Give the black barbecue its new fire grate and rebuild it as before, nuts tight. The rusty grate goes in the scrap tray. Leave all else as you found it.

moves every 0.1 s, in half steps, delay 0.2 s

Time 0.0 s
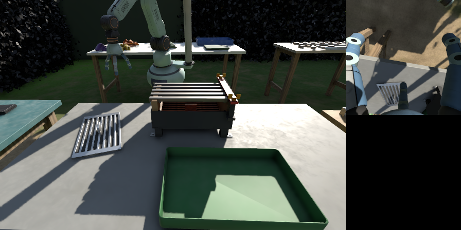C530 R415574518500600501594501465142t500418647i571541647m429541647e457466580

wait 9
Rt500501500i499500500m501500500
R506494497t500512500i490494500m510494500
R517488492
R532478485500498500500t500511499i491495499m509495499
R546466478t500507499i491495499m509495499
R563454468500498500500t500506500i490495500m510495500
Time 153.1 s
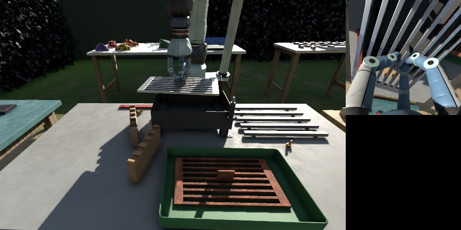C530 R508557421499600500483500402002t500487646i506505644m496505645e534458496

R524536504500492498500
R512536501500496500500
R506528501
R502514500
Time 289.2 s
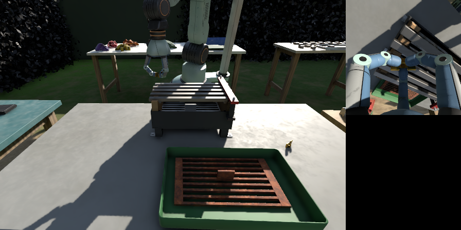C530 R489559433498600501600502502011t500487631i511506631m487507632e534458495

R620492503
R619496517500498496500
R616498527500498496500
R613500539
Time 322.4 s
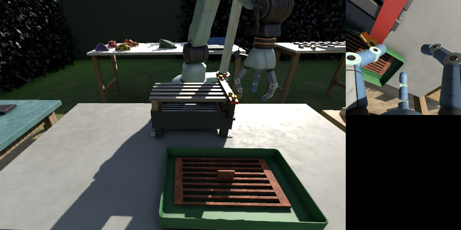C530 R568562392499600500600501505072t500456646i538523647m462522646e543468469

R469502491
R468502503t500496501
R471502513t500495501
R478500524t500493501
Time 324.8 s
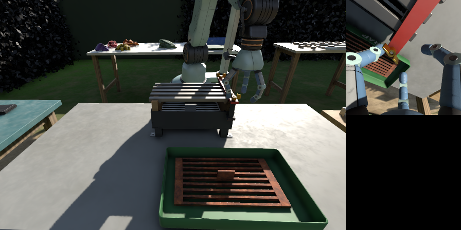C530 R559563391499600500600501506072t500456647i538523647m462522646e540467470

R531500513t500502500
R530500501
R529500489t500505500
R524500476t500506500
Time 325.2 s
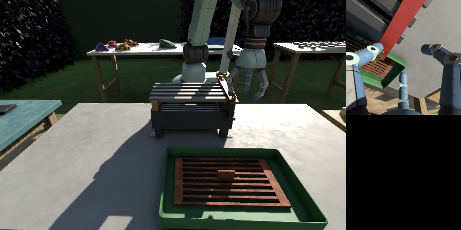C530 R563563396499600500600501506076t500451647i538523647m462522646e541466473

R515502469t500507500
R502502462t500507499
R489502465
R478500476
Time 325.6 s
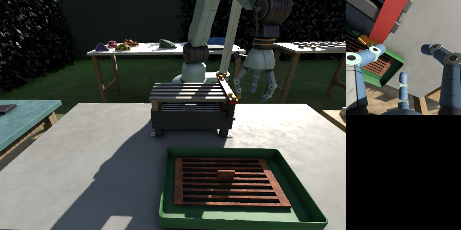C530 R568563393499600500600501505073t500455647i538523647m462522646e543468469

R469500487t500498500
R466500499
R467502509t500495501
R476502522t500494501
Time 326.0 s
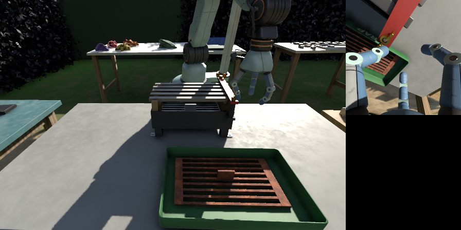C530 R564563387499600500600501505069t500461646i538523647m462522646e543470466

R487500531t500493501
R499500534
R509500531
R520500524t500499500
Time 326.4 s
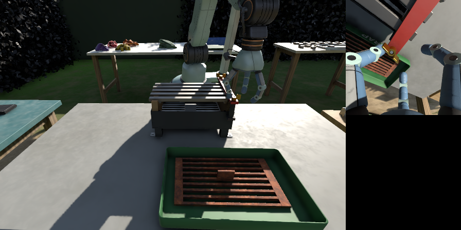C530 R559563392499600500600501506073t500455647i538523647m462522646e540467470

R527500515t500501500
R519500508t500502500
Rt500504500
Rt500505500
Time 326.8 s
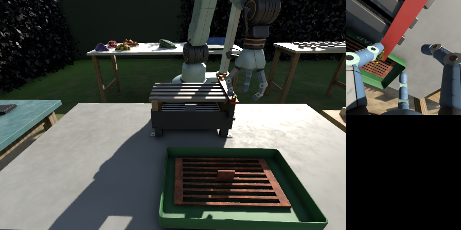C530 R563563396499600500600501506076t500451647i538523647m462522646e541466473

Rt500506500
hold
Rt500506499
hold
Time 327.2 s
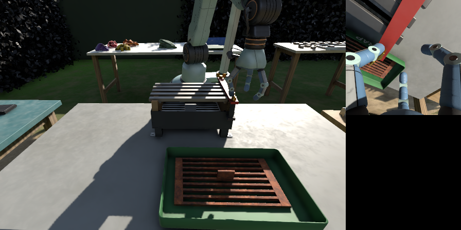C530 R564563397499600500600501505074t500454647i538523647m462522646e541466473

Rt500505499
R502500500500502500500
R509500493500518500500t500504499
R515500485500536500500
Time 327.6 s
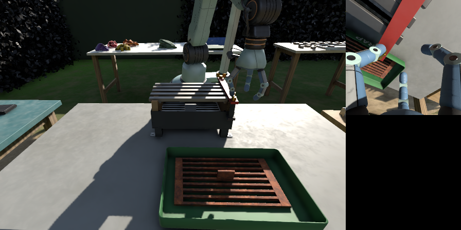C530 R564563397499600500600501505073t500456647i538523647m462522646e541466473

R516500477500544500500
R513500473500546500500
R509500471500546500500t500503500
R505500470500544500500
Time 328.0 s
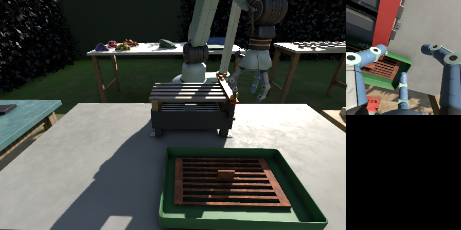C530 R566563393499600500598501479072t500457646i538523647m462522646e542467471

R501500470498540500500
R497502470498538500500
R495500471498536500500
R492500473500532500500
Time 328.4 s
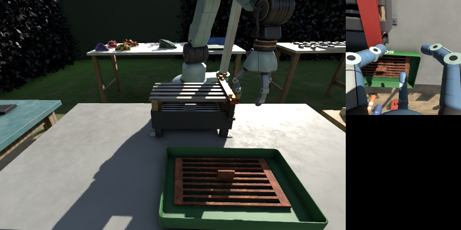C530 R567563387499600500585501448073t500456647i538523647m462522646e543470466

R490502475500528500500
R488502477498526500500
R490500483498516500500
Rt500507499
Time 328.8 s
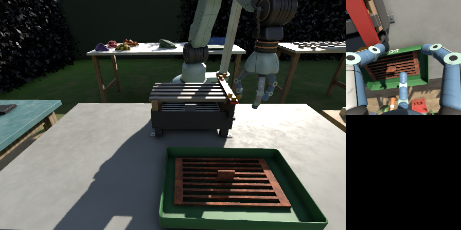C530 R566563383499600501569501428074t500454647i538523647m462522646e544473462

hold
Rt500508499
hold
R496500500t500509499
R497498508
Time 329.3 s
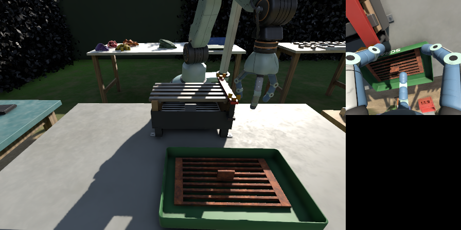C530 R565563382499600501565501424074t500454647i538523647m462522646e544473461

R499486512t500508499
R499474512
R498462520t500502500
R499456532t500497500
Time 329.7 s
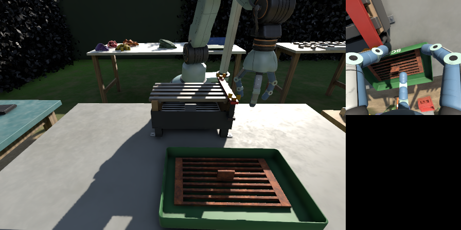C530 R565562383499600500565501424070t500460646i538523647m462522646e543472463

R500462560500498500500t500494501
R500474590
R498484610
R497494620t500498500
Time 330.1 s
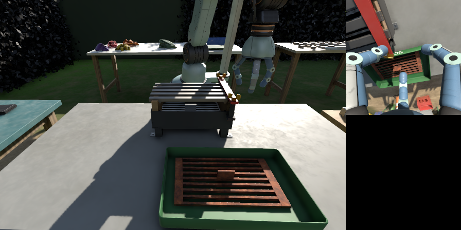C530 R565553394499600500566500425071t500459646i538523647m462522646e541467472

R498498626502498500500
R498496624
R499498622502498500500
R499504618
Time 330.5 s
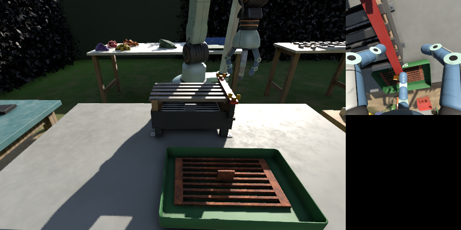C530 R564551420499600499567500426073t500456647i538523647m462522646e535459494

R499516598
R499528572
R500530542
R500526518
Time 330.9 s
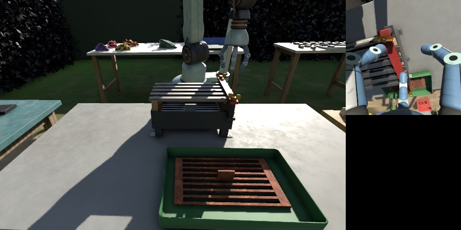C530 R564553443499600499568500426073t500456647i538523647m462522646e525457512

R499516506
hold
hold
R502506498
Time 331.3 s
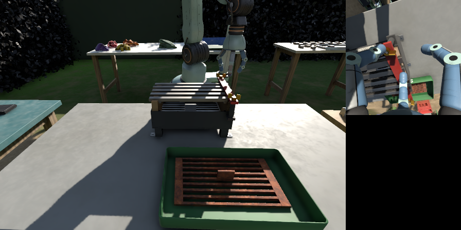C530 R564558448499600500568501426073t500456647i538523647m462522646e523457514

R504514496
R509520495
R511522493
R513514491500498500500
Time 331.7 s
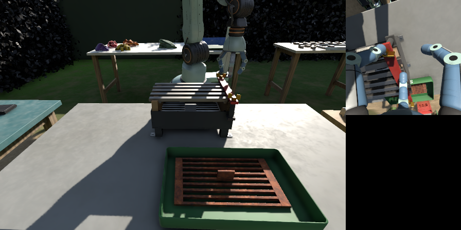C530 R565560447499600500568501426073t500456647i538523647m462522646e523457513

R511506491
R507502493
hold
R500500500
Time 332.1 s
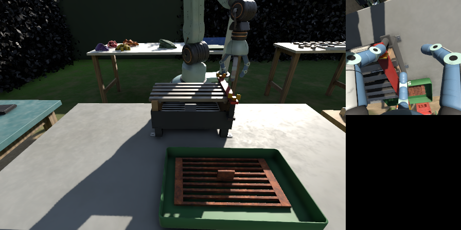C530 R567563446499600500568501427073t500456647i538523647m462522646e526457509

hold
R500500498500504500500
R497500488500520500500
R494500479500536500500
R492500475500542500500
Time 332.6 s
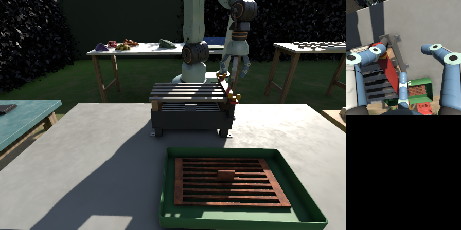C530 R567563445499600500566501425073t500456647i538523647m462522646e526457508

R488500477500542500500
R486500479500536500500t500503500
R486500483498528500500
R489500487498514500500t500507499
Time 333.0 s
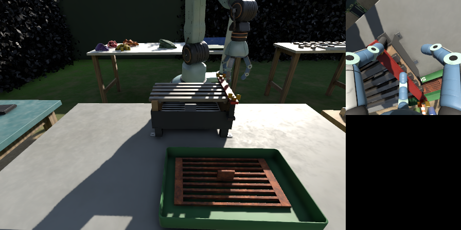C530 R565563440499600501540501408076t500451647i538523647m462522646e528457506

Rt500509499
Rt500510499
Rt500511499
R497500494498498500500t500512499
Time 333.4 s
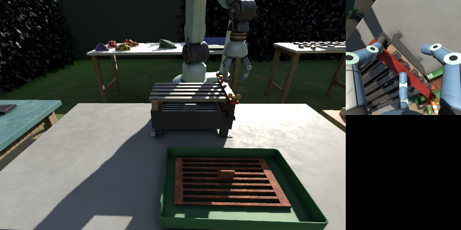C530 R564563439499600501529501404076t500450647i538523647m462522646e529457506

R493500491498506500500t500513499
R489500487500510500500t500514498
R491500487500506500500t500514498
Rt500515498
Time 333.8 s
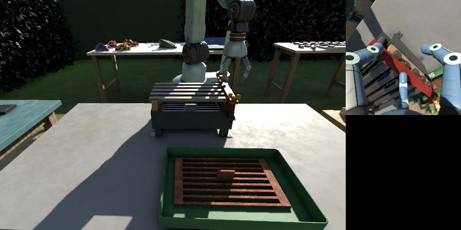C530 R563563439500600501525501403076t500451647i538523647m462522646e529457506

Rt500516498
Rt500517497
R497500494t500509498i507503500m493504500
R498500498498494502500t500495500i517509500m483510500
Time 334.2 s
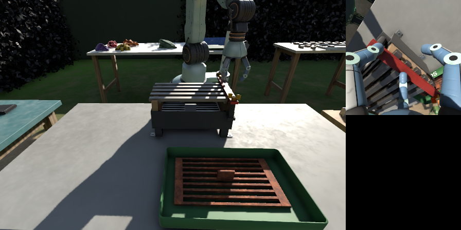C530 R563563438500600501522501402075t500452647i538523647m462522646e529457505

R500498502498492502500t500478501i527515500m473516500
R501498510500488500500t500470501i524514500m476514501
R504496518500488500500t500472499i518511499m482511500
R504492516500490500500t500485498m491505499
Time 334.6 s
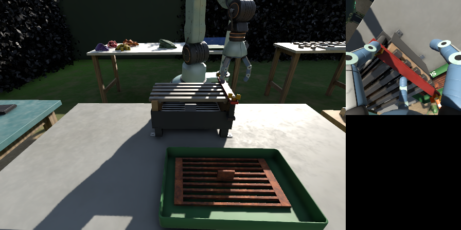C530 R563563439499600500525501403114t500440648i558533648m442533647e529457506

R503484512t500494499
R501472506500498500500
R500458504
R500446502
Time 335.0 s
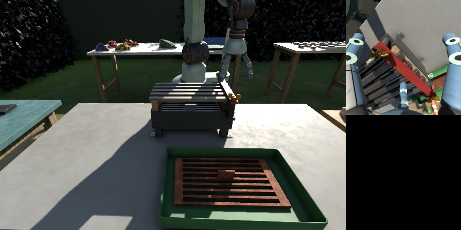C530 R564560442499600500530501405142t500418647i571541647m429541647e527457509

R500436500
R500434498
R500438500
R500448500
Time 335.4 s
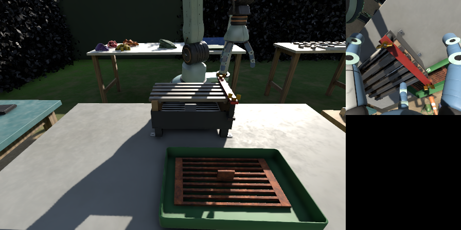C530 R564547442499600500530500405142t500418647i571541647m429541646e524457514

R500460500
R500474500
R500484500
hold
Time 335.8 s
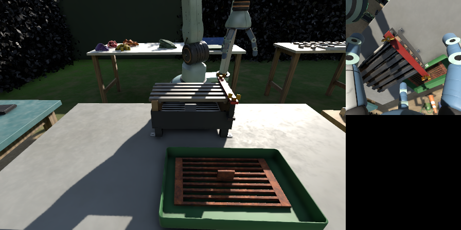C530 R564537442499600500530500405142t500418647i571541647m429541646e522457517

hold
R500500498
hold
R500500500
hold
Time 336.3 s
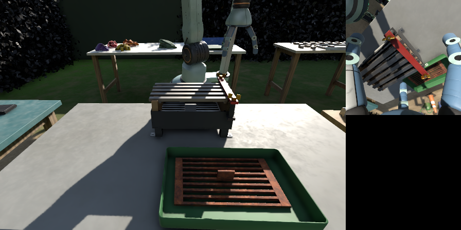C530 R564535442499600500530500405142t500418647i571541647m429541646e522457517

hold
hold
hold
hold
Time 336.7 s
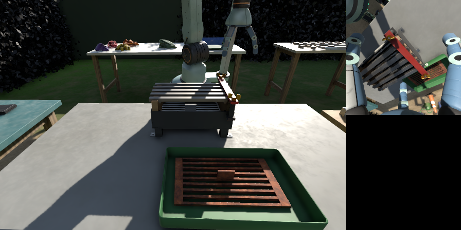C530 R564535442499600500530500405142t500418647i571541647m429541646e522457517

hold
hold
hold
hold
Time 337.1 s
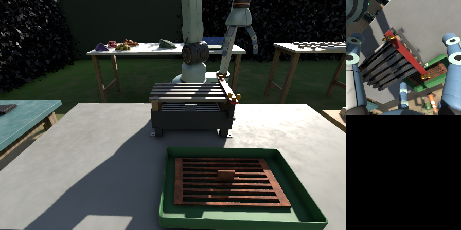C530 R564535442499600500530500405142t500418647i571541647m429541646e522457517

done
